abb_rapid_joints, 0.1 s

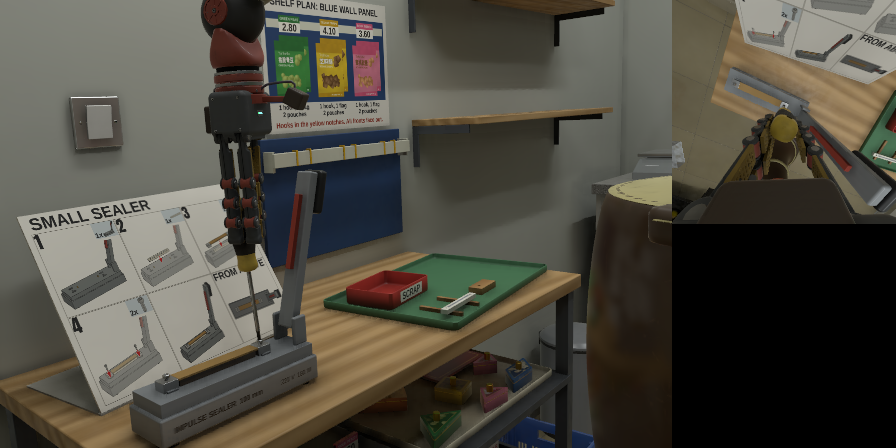R joints -40 22 32 82 0 44 -9, 499 390 240, 0 0 -100, 75 -66 0, 31. Torso joints 354. Camera -318 636 380, 90 -41 -17, -42 -90 -5
MoveAbsJ [-39.7,22.0,31.8,82.4,0.1,43.8,-9.3], vmax, fine, tool0;
g_MoveTo 30.9;
Set_torso [353.9];

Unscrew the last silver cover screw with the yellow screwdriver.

MoveAbsJ [-39.6,22.7,31.5,81.8,0.0,44.8,-37.3], vmax, fine, tool0;
g_MoveTo 21.6;
